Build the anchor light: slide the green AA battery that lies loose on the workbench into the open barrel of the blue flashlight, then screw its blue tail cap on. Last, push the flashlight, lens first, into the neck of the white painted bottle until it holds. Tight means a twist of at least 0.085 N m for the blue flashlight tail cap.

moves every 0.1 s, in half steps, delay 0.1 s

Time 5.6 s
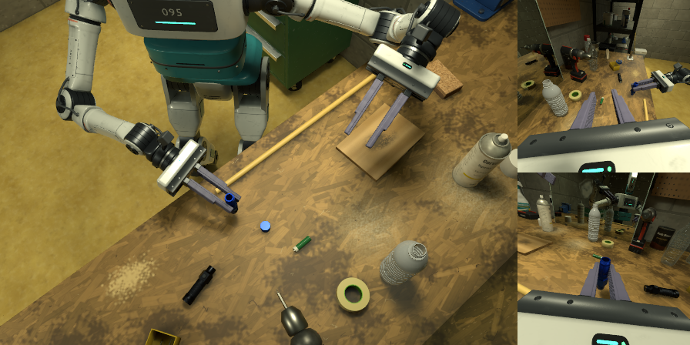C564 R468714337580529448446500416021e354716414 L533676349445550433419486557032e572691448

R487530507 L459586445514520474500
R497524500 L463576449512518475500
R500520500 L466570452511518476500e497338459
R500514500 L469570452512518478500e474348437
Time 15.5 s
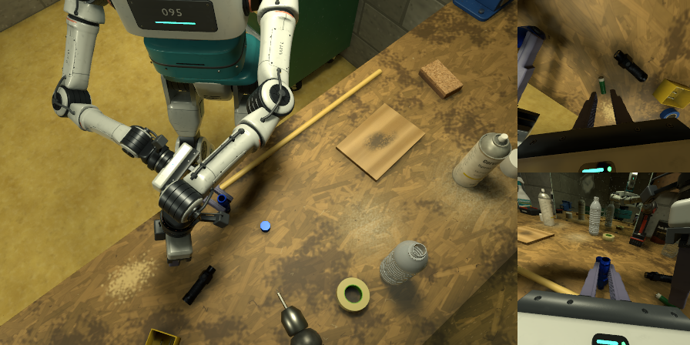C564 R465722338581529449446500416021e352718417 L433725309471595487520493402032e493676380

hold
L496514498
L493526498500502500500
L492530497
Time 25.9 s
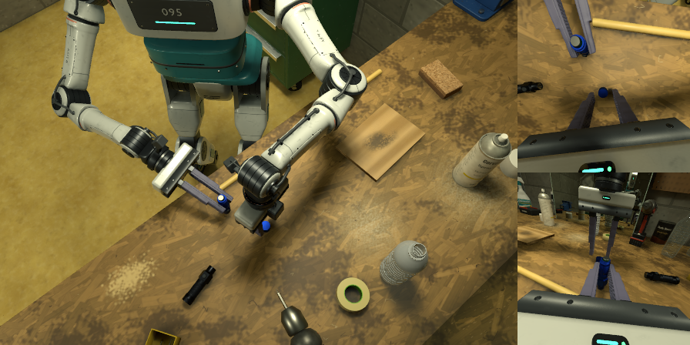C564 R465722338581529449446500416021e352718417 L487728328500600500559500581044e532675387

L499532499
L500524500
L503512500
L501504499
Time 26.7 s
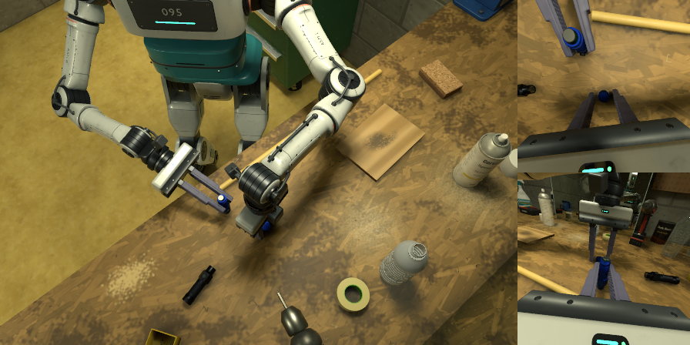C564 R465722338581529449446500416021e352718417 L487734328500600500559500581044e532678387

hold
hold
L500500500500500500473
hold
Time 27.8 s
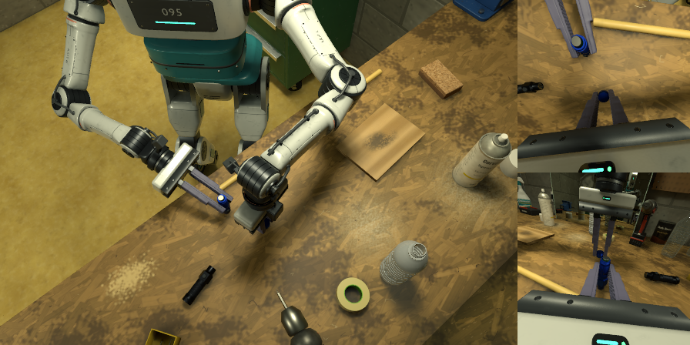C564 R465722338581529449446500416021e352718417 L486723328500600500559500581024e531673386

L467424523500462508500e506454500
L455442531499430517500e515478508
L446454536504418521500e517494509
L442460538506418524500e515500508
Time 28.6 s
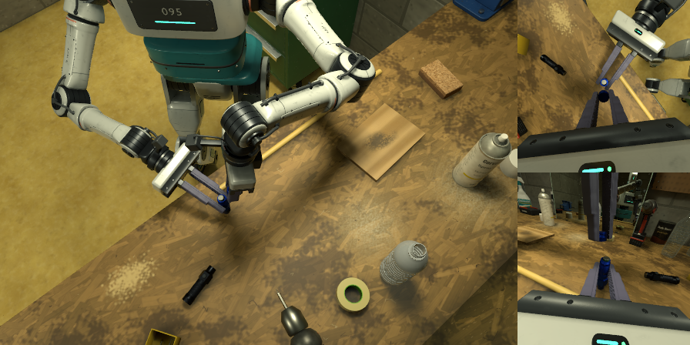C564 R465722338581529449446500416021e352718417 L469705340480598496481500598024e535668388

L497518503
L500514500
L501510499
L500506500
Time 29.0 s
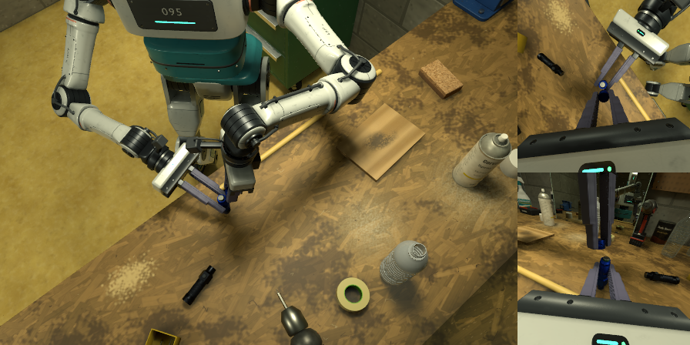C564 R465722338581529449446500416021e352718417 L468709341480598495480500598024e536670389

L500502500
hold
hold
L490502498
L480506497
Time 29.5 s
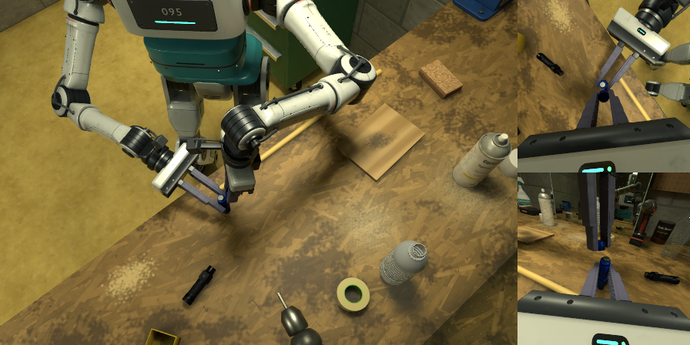C564 R465722338581529449446500416021e352718417 L468709341480598495480500598024e535670388

L476508495
L477508496
L484510498502500496500
L493510498502500493500
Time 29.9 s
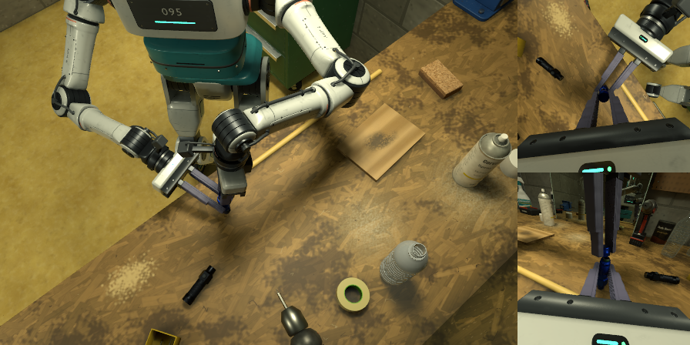C564 R465722338581529449446500416021e352718417 L463711340480598496480500598024e531671386

L496506498500500492500
L496504498502500490500
L497504500505500485500
L497504500505500482500
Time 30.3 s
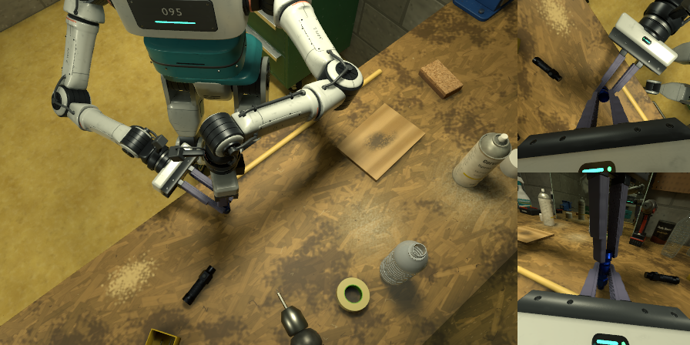C564 R465722338581529449446500416021e352718417 L462712340487599497480500598024e528670385

Re499500499 L497506500502500484500e471482489
L500506500502500487500
L500504500
hold
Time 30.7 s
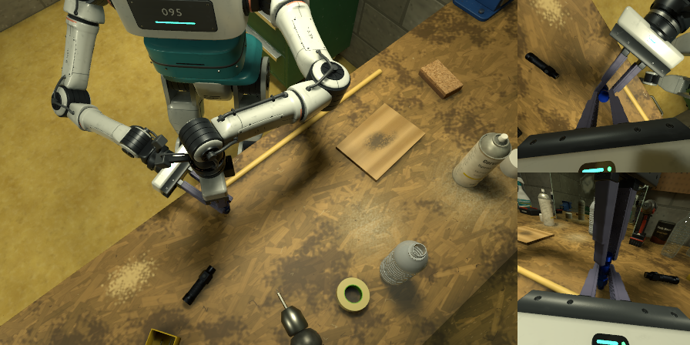C564 R465721338581529449446500416021e352718417 L462713340499600500479500598024e521666382

hold
L500502500500546500500
L500502500500590500500e500496500
L499502501500604500500
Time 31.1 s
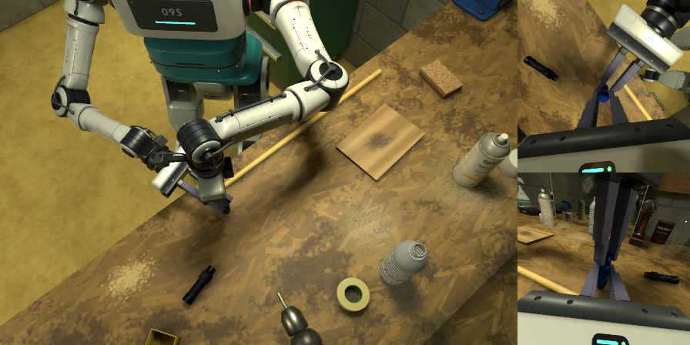C564 R465722338581529449446500416021e352718417 L462714340500600500504500600024e521666382

L499502501500604500500
L499502501500606500500e500498500
L500502500500606500500
L500502500500606500500
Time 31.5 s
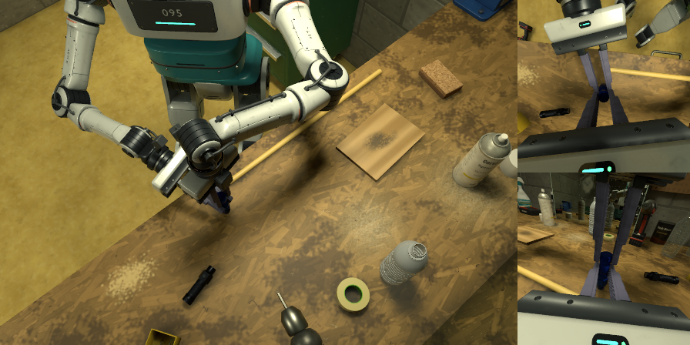C564 R465722338581529449446500416021e352718417 L462714340500600500575500566024e521666382

L500502500500606500500
L499502501500606500500e500494500
L499502501500604500500
L500502500500604500500
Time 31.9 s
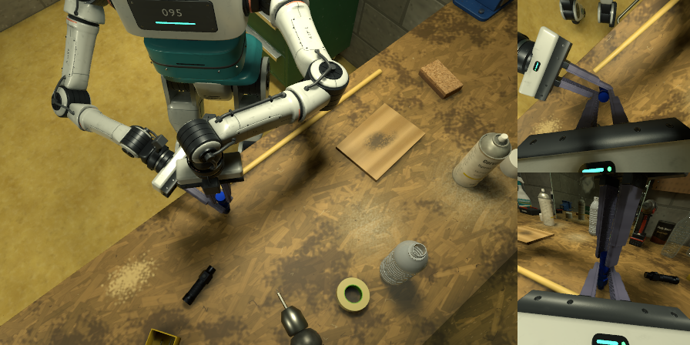C564 R465722338581529449446500416021e352718417 L462714340500600500600500491024e521665382

L500502500500606500500
L500502500500606500500
L500502500500606500500e500498500
L500502500500606500500
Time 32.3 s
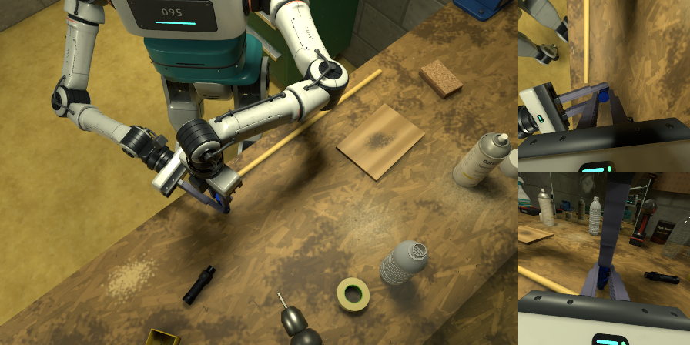C564 R465722338581529449446500416021e352718417 L462714340500600500562500422024e521665382

L500502500500606500500
L500502500500606500500e500496500
L500502500500604500500
L500502500500604500500
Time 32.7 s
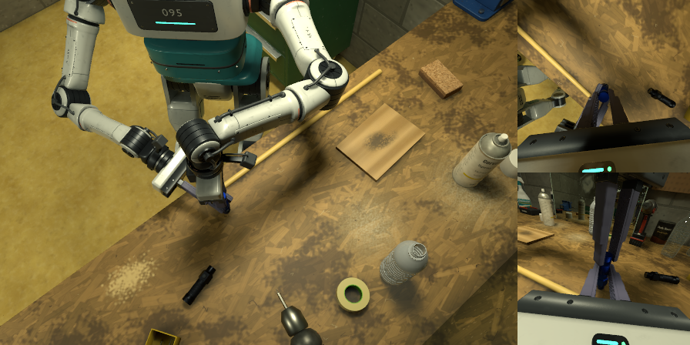C564 R465722338581529449446500416021e352719416 L462714340500600500486500401024e521665382

L500502500500606500500
L500502500501606501500e499496499
L499502499500606500500
L500502500500606500500
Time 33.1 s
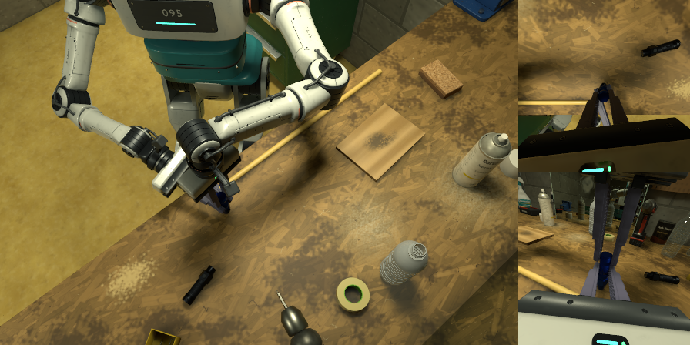C564 R465722338581529449446500416021e352718417 L462714340500600500418500442024e521665382

L499502501500604500500
L500502500500604500500
L500502500501606501500e499494499
L500502500500606500500
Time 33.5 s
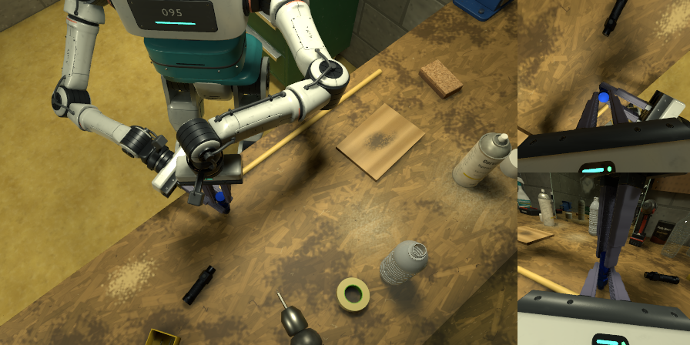C564 R465722338581529449446500416021e352718417 L462714340500600500402500519024e521665383

L499502501500598500512
L499502501501560499500
L499502499501520499500
hold
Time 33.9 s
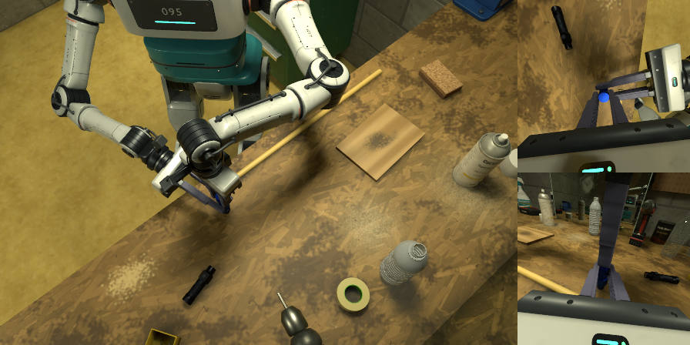C564 R465721338581529449446500416021e352718417 L462714340500600500428500570024e521665382

hold
hold
L500498500500496500500
L500498500499474501500
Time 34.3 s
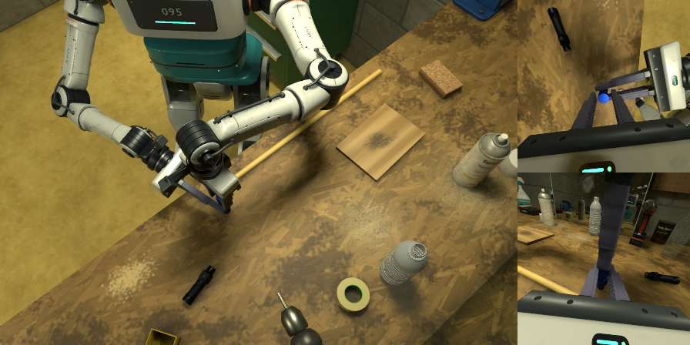C564 R465722338581529449446500416021e352718417 L462714340501600500428500569036e521665382

L500500500499446501500
L501500501500420500500e500496500
L500500500501402499500
L500498500500396500500
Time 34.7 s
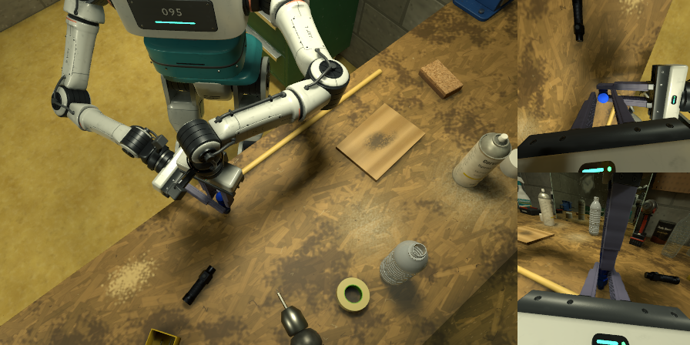C564 R465722338581529449446500416021e352719416 L462714340500600500404500528036e521665382

L500500500500396500500
L500500500500396500500e500498500
L500500500500396500500
L500500500500394500500
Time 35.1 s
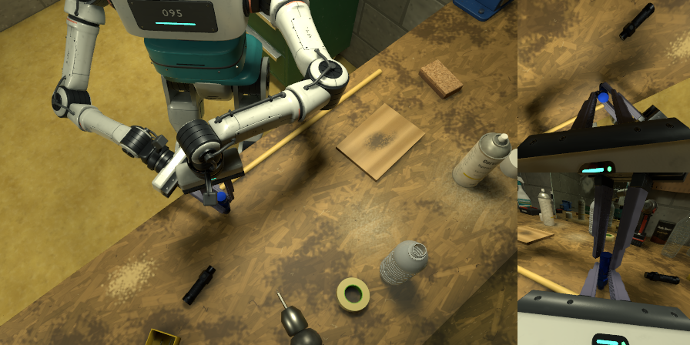C564 R465721338581529449446500416021e352718416 L462714340500600500413500451036e521665382

L500500500500394500500
L500500500500396500500e499494499
L500500500500396500500
L500500500500394500500
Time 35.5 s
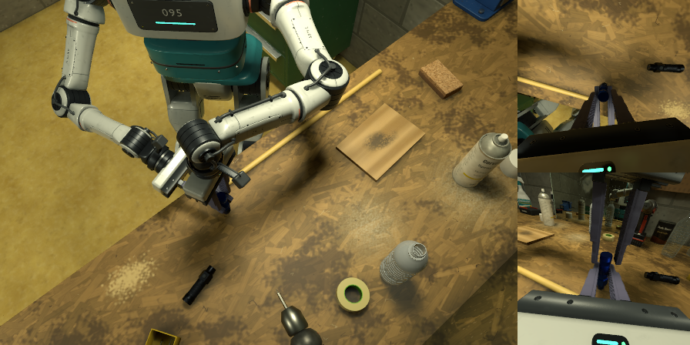C564 R465721338581529449446500416021e352718417 L462714340500600500476500403036e521665382

L501500501501394499500
L500500500501396499500
L500500500500396500500e500496500
L500500500500394500500
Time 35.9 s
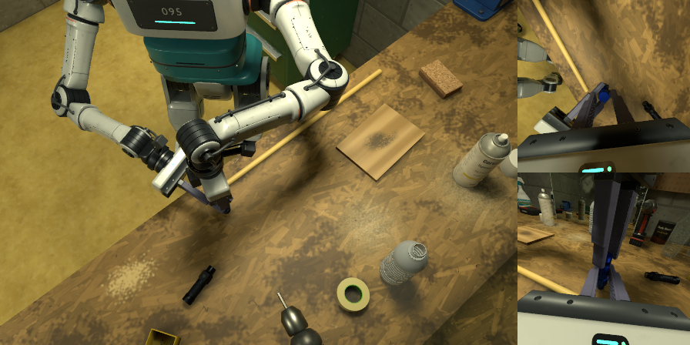C564 R465722338581529449446500416021e352718417 L462714340500600500554500416036e521665382

L500498500500394500500
R500500500 L499500501500396500500
L500500500500396500500e500500500
L500500500500396500500
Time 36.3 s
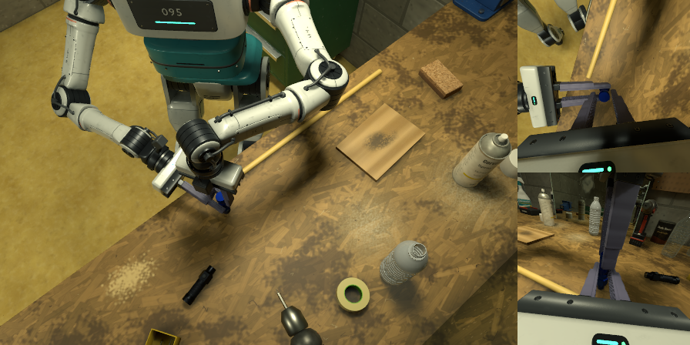C564 R465722338581529449446500416021e352718417 L462714340500600500598500481036e521665382

L500500500500402500464e506480503
L500500500500440500500
L501498499500480500500
hold
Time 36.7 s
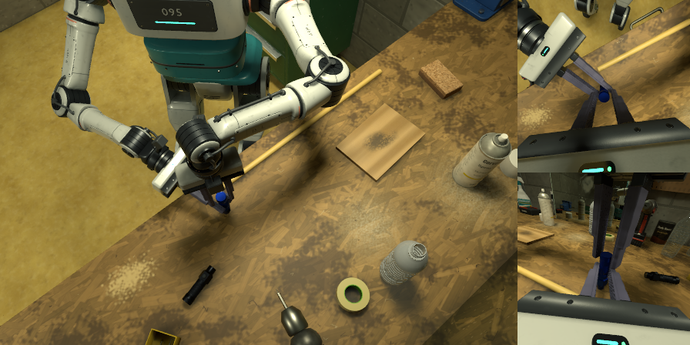C564 R465722338581529449446500416021e352718417 L462714340500600500593500537025e521663383

hold
hold
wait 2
L499500501500546500500
L499500501500590500500e500496500
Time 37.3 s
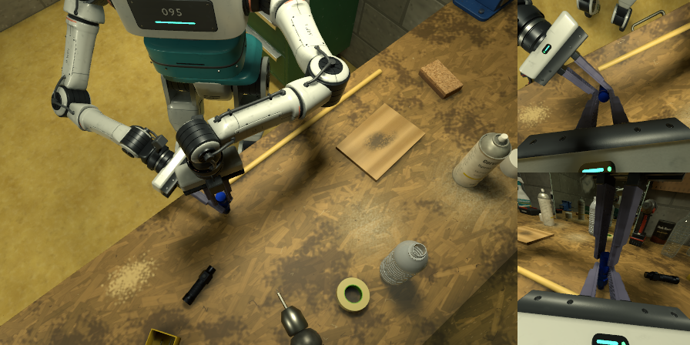C564 R465722338581529449446500416021e352718417 L462714340500600500595499532024e521663383

L499500501501604501500
L499502499501606501500
L499502499500606500500
L499502499500606500500e501498501
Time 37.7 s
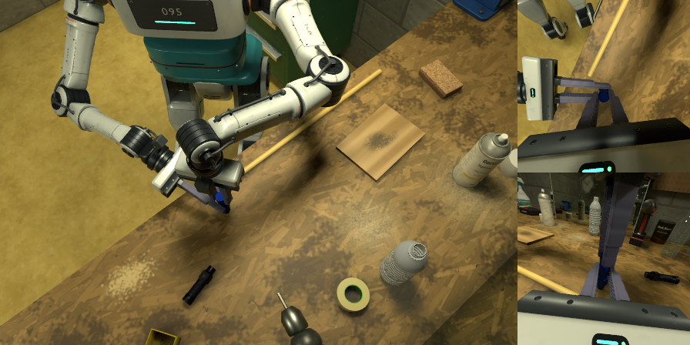C564 R465722338581529449446500416021e352718417 L462714340500600500593500464024e521663383

L500502500501606501500
L500502500501606501500
L500502500500606500500
L499502501500606500500e500498500
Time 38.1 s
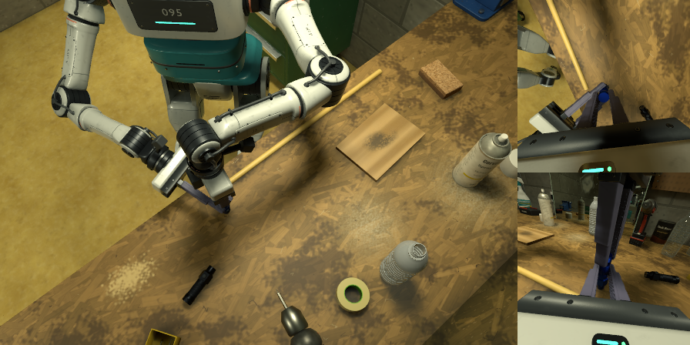C564 R465722338581530449446500416021e352718417 L462714340500600500528500404024e521663383

L499502501500606500500
L499502501500606500500
L499502499500606500500
L499502499500606500500e500498500
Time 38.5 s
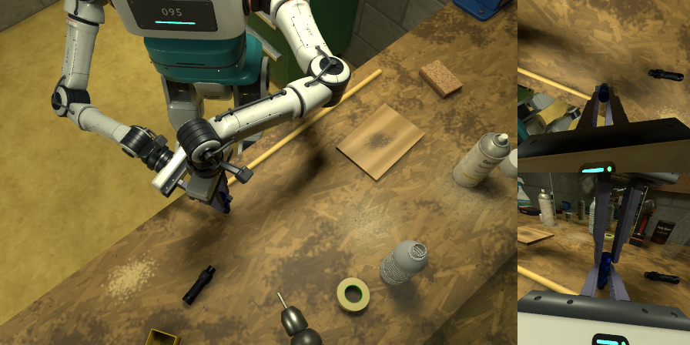C564 R465722338581529449446500416021e352718417 L462714340500600500449500414024e522664383

L500502500500606500500
L499502501500606500500
L499502501500606500500
L499502501500606500500
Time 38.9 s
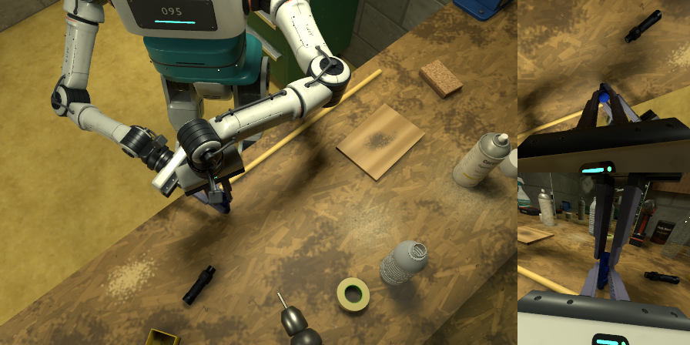C564 R465721338581529449446500416021e352718417 L462714340500600500402500478024e522664383

L500502500500606500500e500496500
L500502500500600500500
L500502500500562500500
L499502499500524500500
